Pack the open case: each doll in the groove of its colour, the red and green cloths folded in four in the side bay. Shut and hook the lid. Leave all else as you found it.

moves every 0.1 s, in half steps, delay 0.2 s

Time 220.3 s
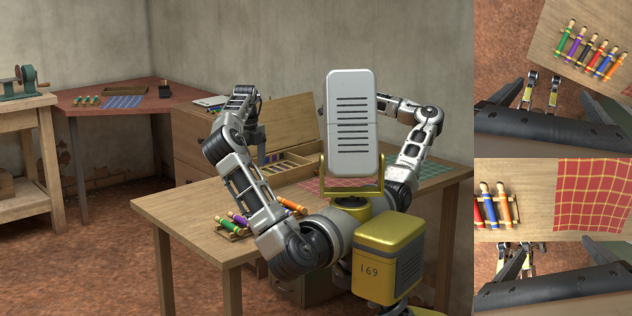C519 R579666725500600500566500575110e639626687 L504651657500600500566500575110e491610588

hold
R500496500 L500496500
R500488500e500488500 L500488500e500488500
R500478500e500476500 L500478500e500476500
R500468500e500466500 L500468500e500466500
R500458500e500460500 L500458500e500462500
R500448500e498454499 L500448500e504458502
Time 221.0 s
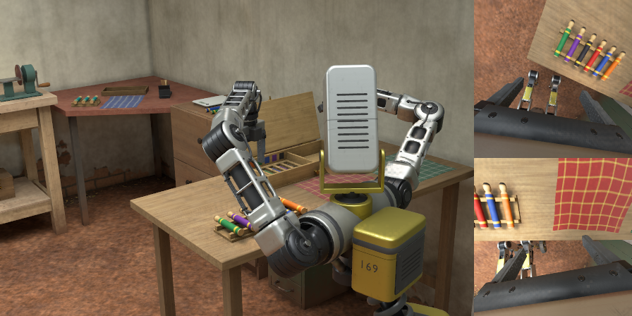C519 R579663725500600500566500575110e639624687 L504647657500600500566500575110e491608588

R500450500e498454499 L500450500e504458502
R500458500e500458500 L500458500e500458500
R500460500e500460500 L500460500e498458499
R500460500e500460500 L500460500e500458500
R500458500e500458500 L500458500e500460500
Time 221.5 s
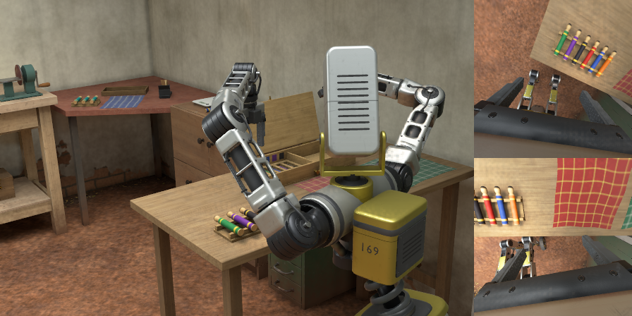C519 R579651725500600500566500575110e639612687 L504636657500600500566500575110e492596588

R500462500e500460500 L500460500e500460500
R500460500e500460500 L500460500e500460500
R500458500e500460500 L500460500e500460500
R500462500e500460500 L500462500e500460500
R500464500e500462500 L500462500e500460500
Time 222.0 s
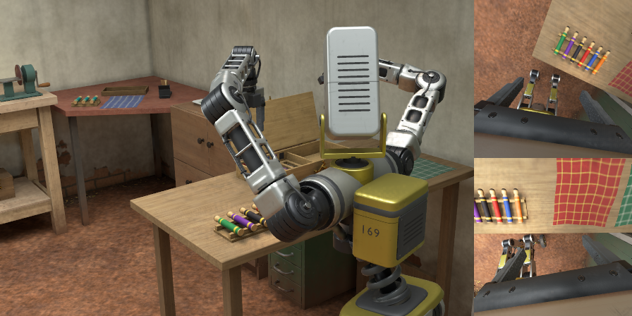C519 R579640725500600500566500575110e639601687 L504625657500600500566500575110e492585588

R500462500e500462500 L500462500e500460500
R500460500e500460500 L500460500e500460500
R500460500e500460500 L500460500e500460500
R500460500e500460500 L500460500e500460500
R500462500e500462500 L500462500e498460499
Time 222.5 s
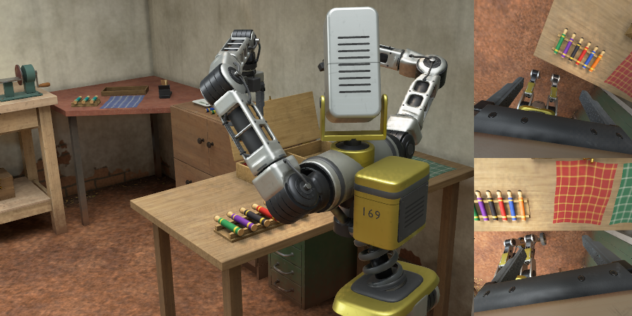C519 R579628725500600500566500575110e639590687 L504612657500600500566500575110e492574588

R500464500e502462501 L500466500e498460499
R500472500e504466502 L500472500e495462498
R500484500e504478502 L500484500e496476498
L500494500
hold
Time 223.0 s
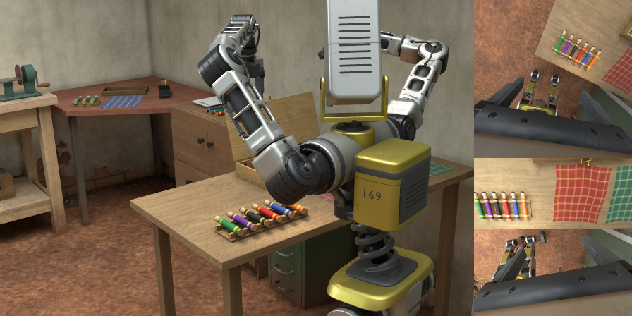C519 R579619725500600500566500575110e639579687 L504603657500600500566500575110e492563588

hold
hold
hold
L481506488505500504500
L461516470509500510500
L436524452512500516500
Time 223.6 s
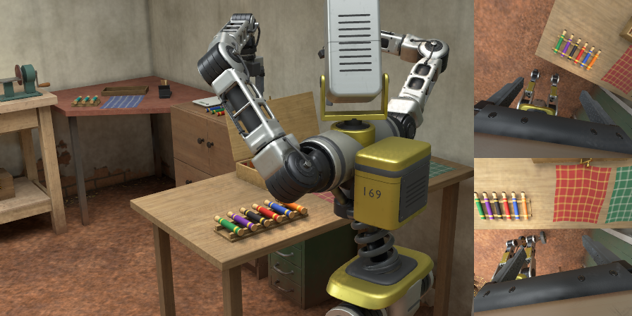C519 R579619725500600500566500575110e639579687 L504603657500600500566500575110e491562588

L423528442517500521500e454492406
L416532437519500521500e456498396
L415532435519500521500e461508395
L415532435519500521500e464518397
L416530437519500521500e469524401
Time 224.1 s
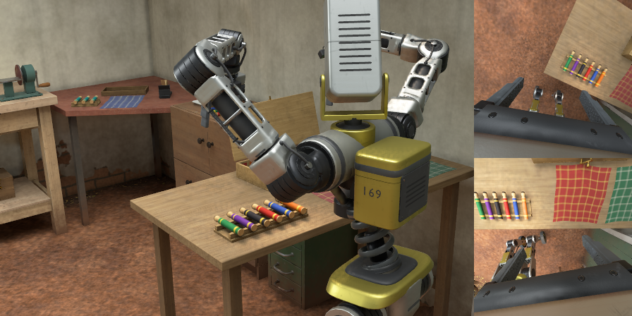C519 R579618725500600500566500575110e639578687 L487610645485598514566500575110e480561567

L426528444517498521500
L438524451512498516500
L459514469509500510500
L479506484504500506500
hold
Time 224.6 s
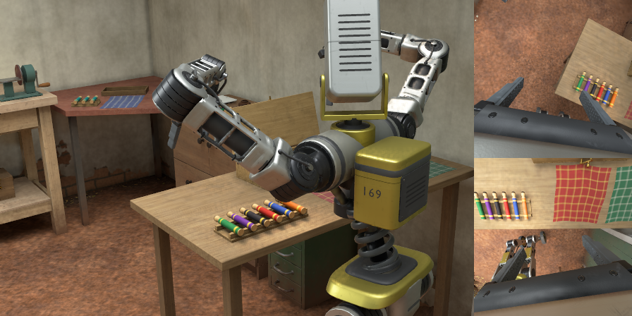C519 R579618725500600500566500575110e639578687 L465619628466589530566500575110e472568541

L498500499
hold
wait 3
R497500501499500502500
R496502500500500504500
R493504501500500509500
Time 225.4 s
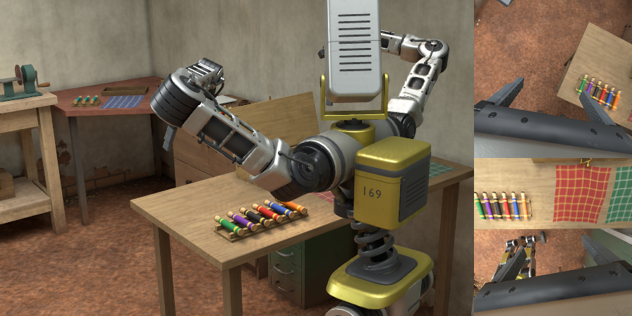C519 R579618725500600500566500575110e639578687 L463619627465588531566500575110e471570538

R488506501500500511500e508504497
R484508502500500515500e509502495
R480508502501500518500e512508497
R476508500499500522500e514514497
R471508501500500524500e516516498
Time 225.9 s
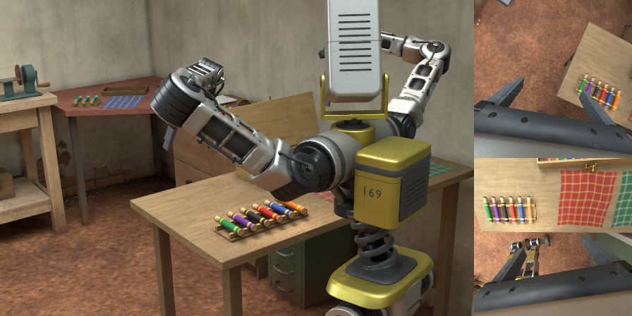C519 R577619725493600500566505575110e641580687 L463619627465588531566500575110e471570538

R467506501501500529500e519518497
R462504501499502532500e519520497
R458500501500502535500e519522497
R452496499499502537500e518526499
R448492499498502540500e518528499
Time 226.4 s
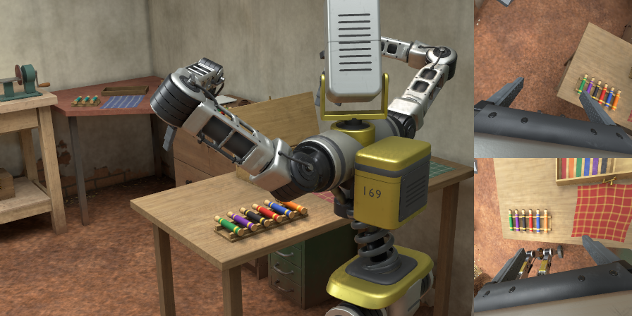C519 R568622725467594500563522575110e645584686 L463619627465588531566500575110e471570538

R445488500499504543500e517530501
R444482499498506545500e519534502
R444474499499506548500e516536503
R445468502500506550500e514538502
R446462505502506551500e511542505
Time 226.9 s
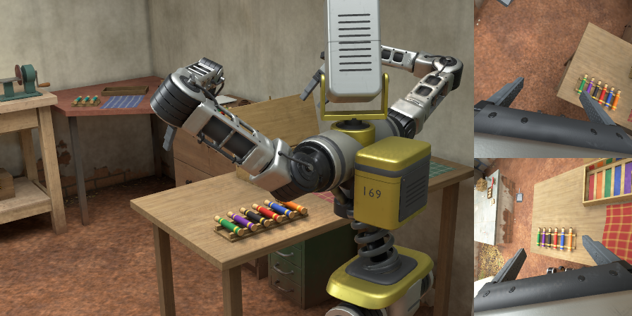C519 R556619725437578501554543573110e650592686 L463619627465588531566500575110e471569538

R448458510507508549500e508544508
R451452518516508548500
R456446525529508548500
R462440532546510544500e494542515
R468432534568514539500e487544520
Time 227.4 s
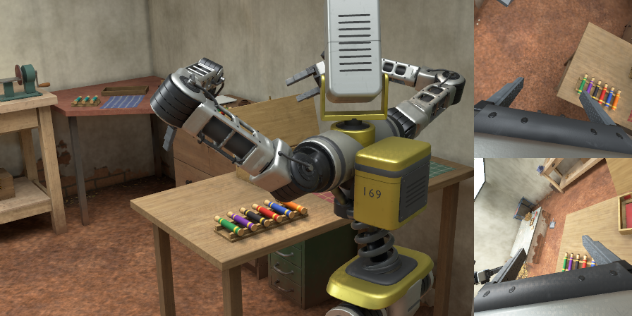C519 R541610727409541507534561572110e652603688 L463619627465588531566500575110e471570538

R473426527584514532500e483538519
R478426515590514524500
R486428503590514518500
R488426488591514516500e480522515
R489426475593516517500e478516516 Le499496497
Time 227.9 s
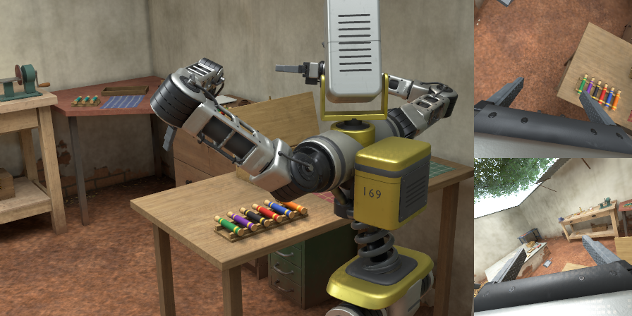C519 R531590735404492527526512596110e648614693 L463619627465588531566500575110e471570538

R490428458594514519500e476512516 Le500498500
R489430441594514519500e475510517 Le502500501
R489436425596512520500e474508519
R491444411600512522500e468508519
R491456396599510524500e466508518
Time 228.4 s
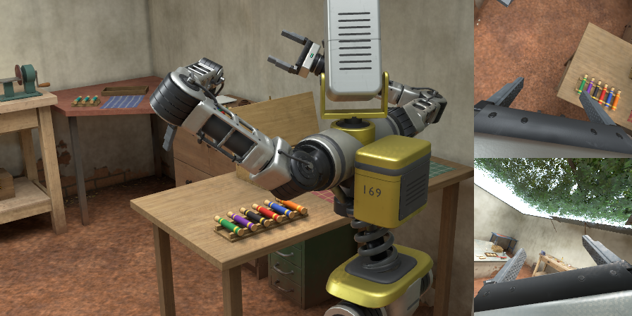C519 R528570725412455516542440568110e642618698 L463619627465588531566500575110e471569538

R491470385597508527500e463502519
R495484378598506530500e469496517
R496500374598504530500
R498518375598502530500
R498536379597498532500
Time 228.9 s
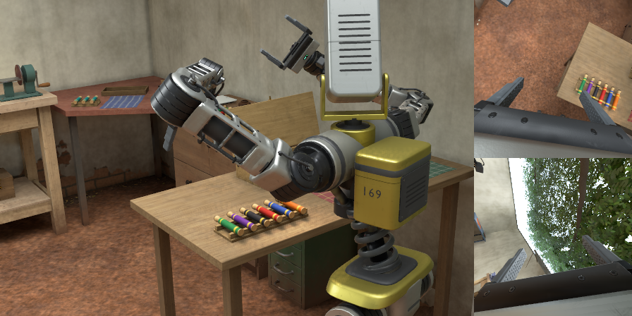C519 R526559696425441471564423492110e633619703 L463619627465588531566500575110e472569538

R498552385595496533500e463484514
R497568396593494532500
R501580409594490530500
R500590426592488529500e468480508
R498596445590486528500e471476507
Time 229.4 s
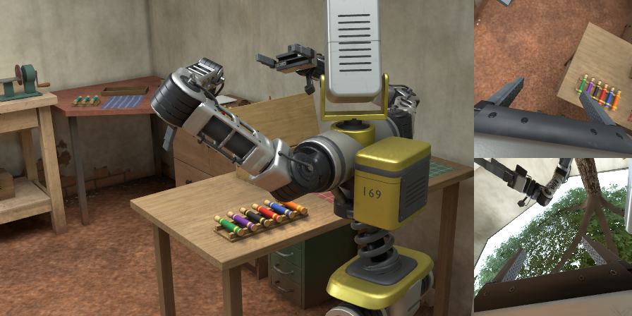C519 R525570664441469426580480444110e623617706 L463619627465588531566500575110e472569538

R497596462589484526500e469474506
R494596478586482522500e467474505
R493594495583482521500e472474503
R493590512580482517500e473474501
R493580525579480515500e473476501
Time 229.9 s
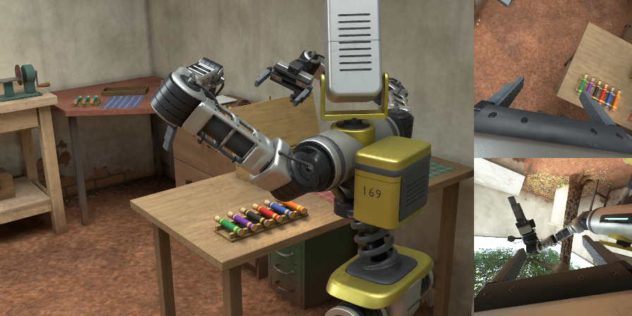C519 R524596650453526415584544467110e615611708 L463619627465588531566500575110e472569538

R493570536575482513500e477472499
R492560544570482509500e479470497
R491548551567484507500
R490538557565486507500
R491528560562486503500
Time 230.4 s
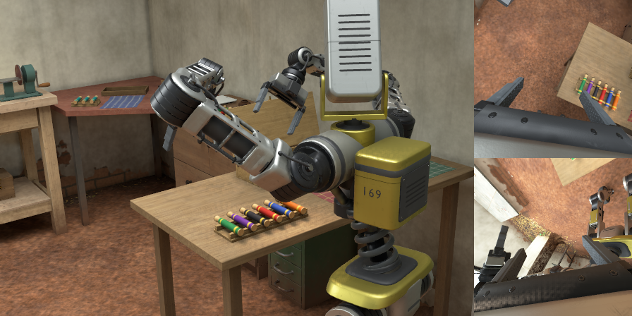C519 R522617657460573444577560522110e608604708 L463619627465588531566500575110e472569538

R494518559556488501500
R493508556552490501500
R494502554548492499500e490472493
R495496550545492498500
R497492547540494498500
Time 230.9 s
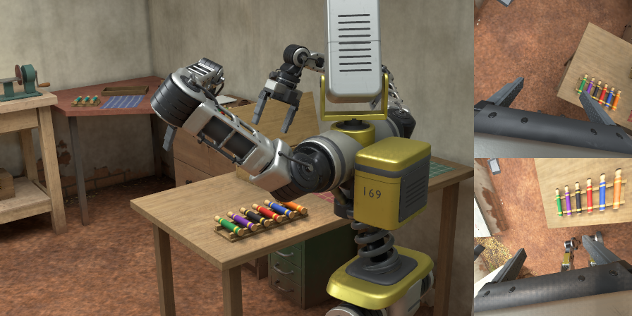C519 R520624673462591487570538560110e603598707 L463619627465588531566500575110e472569538

R497490542534496497500
R497488536529496498500
R498488530527498499500
R500490524522498499500
R500490520518498499500
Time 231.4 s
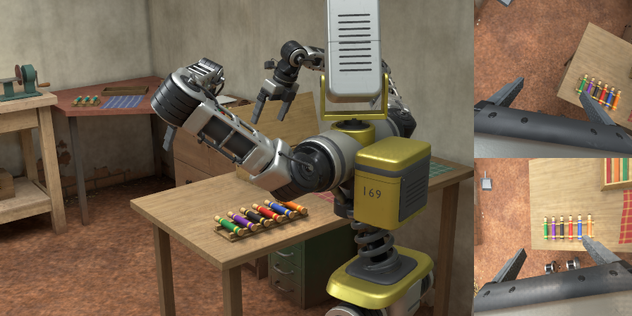C519 R519621686464592517567512573110e601593706 L463619627465588531566500575110e472569538

R500492515512498499500
R499496508507500499500
R498498504
hold
R500500500500500500500
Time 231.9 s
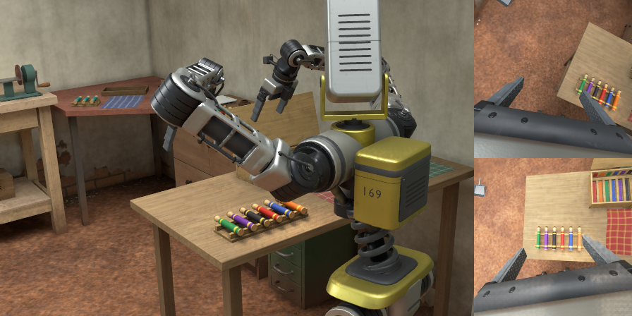C519 R519619690465588530566500575110e600591705 L463619627465588531566500575110e472569538

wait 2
B500500502
B500500507
B500500514
B500500522
B500500530
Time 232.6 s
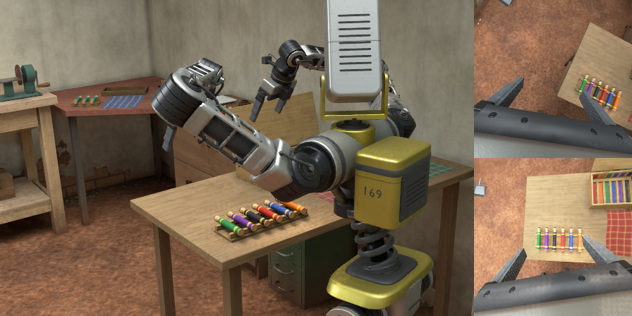C519 R518619690464588531565500576110e599591705 L463619626464588530565500576110e472569538

L499500497 B500500537
B500500543
R498500499 B500500549
B500500556
B500500561
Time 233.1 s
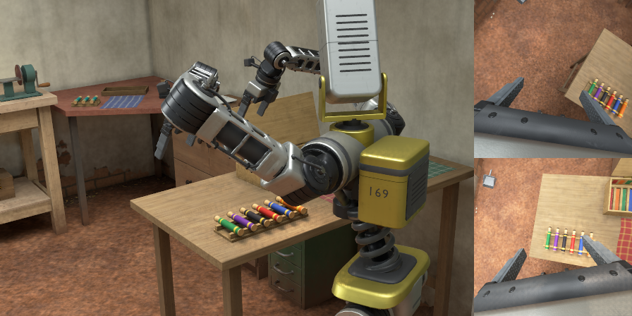C519 R506619682461588526556500583110e584591707 L458619612461588526555500583110e478569525

B500500566
B500500570
R501500498 L501500498 B500500574
B500500577
B500500580
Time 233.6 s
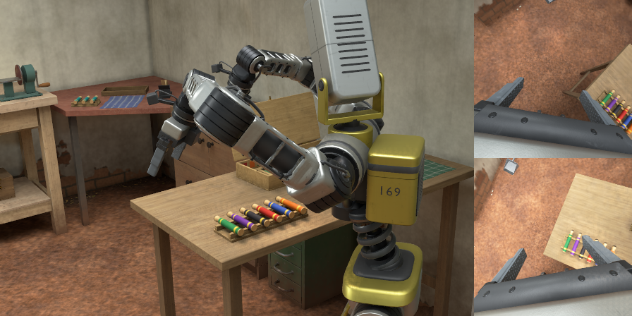C519 R482619661456588515532500595110e555591706 L455619580455588515532500595110e495569504

B500500582
B500500582
B500500582
B500500582
B500500582
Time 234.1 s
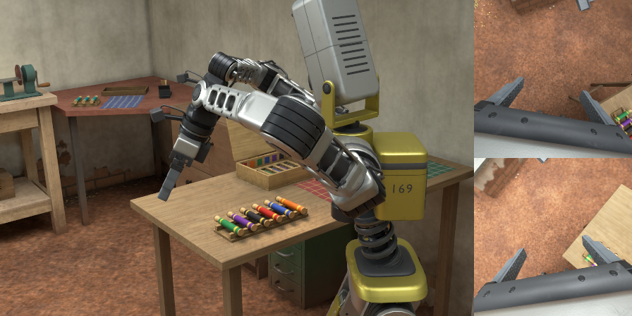C519 R463619629453588501501500600110e519591694 L463619544453588501501500600110e524570484

B500500580
B500500577
B500500573
B500500570
B500500565
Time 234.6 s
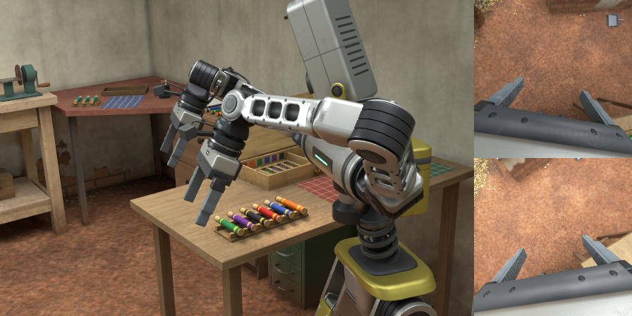C519 R455619594455588487471500596110e488591672 L480619512455588486471500596110e557570473

B500500560
B500500555
B500500549
L497500501 B500500543
B500500536
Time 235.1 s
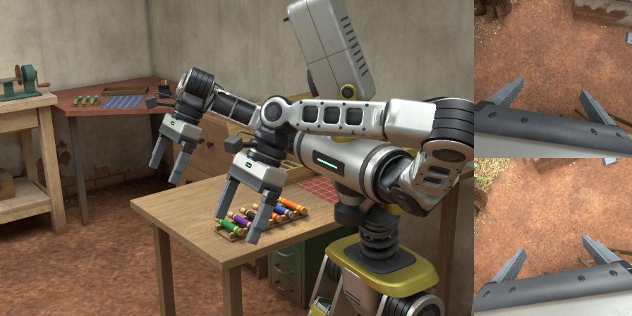C519 R457619566460588477450500587110e470591649 L500619492459588476450500586110e584570473

R499500502 B500500529
B500500521
B500500513
R499500502 L499500502 B500500506
B497500501
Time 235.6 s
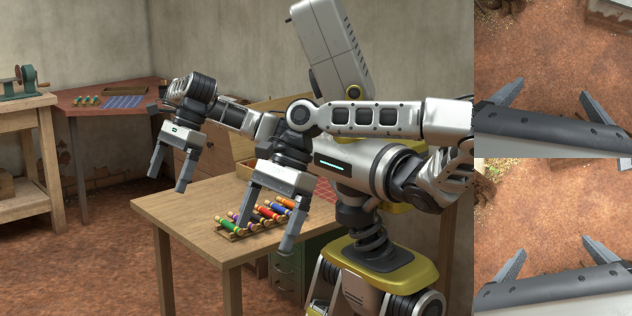C519 R460619553462588472440500580110e462591635 L510619485462588472440500580110e598569475

B490500500
B481500500
B472500500
B464500499
B457500499
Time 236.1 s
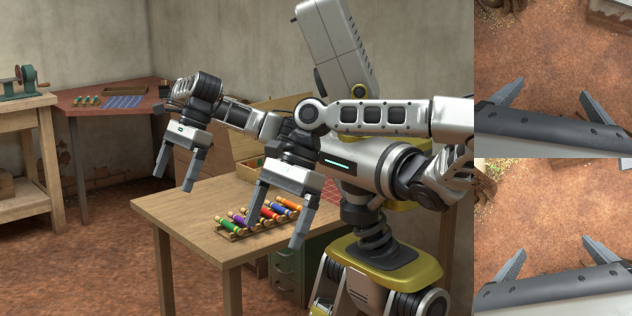C519 R464619555463588472440500580110e465591637 L515619488463588472440500580110e602569478

B450500499
B445500499
B440500499
B436500499
B433500499
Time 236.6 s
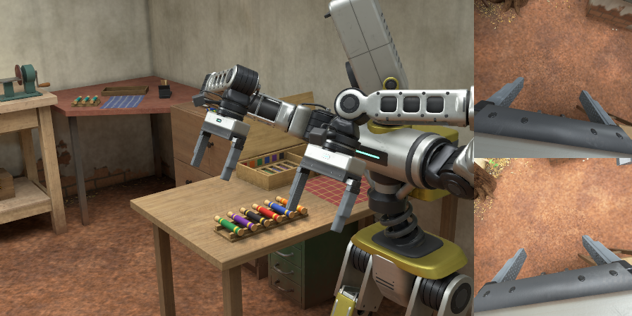C519 R485619572463588472440500580110e485591652 L536619504463588472440500580110e622569492

B431500499
B431500499
B431500499
B432500499
B434500499
